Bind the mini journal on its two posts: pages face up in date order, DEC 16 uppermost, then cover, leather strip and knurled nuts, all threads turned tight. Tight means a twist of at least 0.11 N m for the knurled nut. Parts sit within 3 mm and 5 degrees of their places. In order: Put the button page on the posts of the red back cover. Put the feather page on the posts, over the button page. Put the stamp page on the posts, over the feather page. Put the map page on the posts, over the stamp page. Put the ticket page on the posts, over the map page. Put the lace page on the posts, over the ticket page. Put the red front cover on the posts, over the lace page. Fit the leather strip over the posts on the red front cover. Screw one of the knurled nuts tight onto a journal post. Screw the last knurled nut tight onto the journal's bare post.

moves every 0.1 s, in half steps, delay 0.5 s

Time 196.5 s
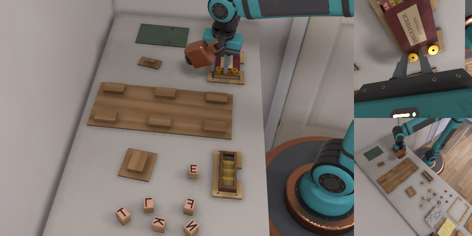C547 R536720505500600500597500474029

R503498500500642500500
R503498500500640500500
R503498500500640500500
R500498500500640500500
R500498500500642500500
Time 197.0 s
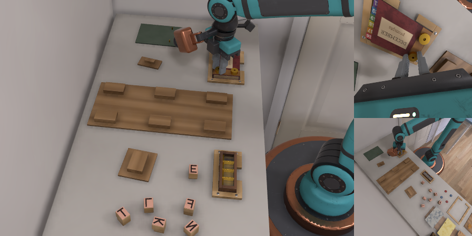C547 R536720505500600500550500414021

R500498500500642500500
R502498501500642500500
R503498500500640500500
R503498500500640500500
R502498501500640500500
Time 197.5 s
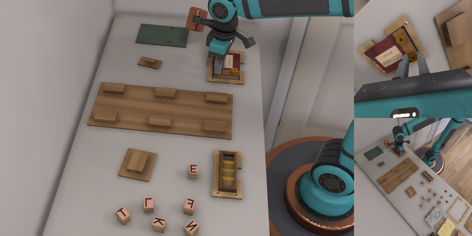C547 R536720505500600500453500412021

R502498501500642500500
R502498501498642499500
R502498501498642499500
R503498500498642499500
R503498500500642500500
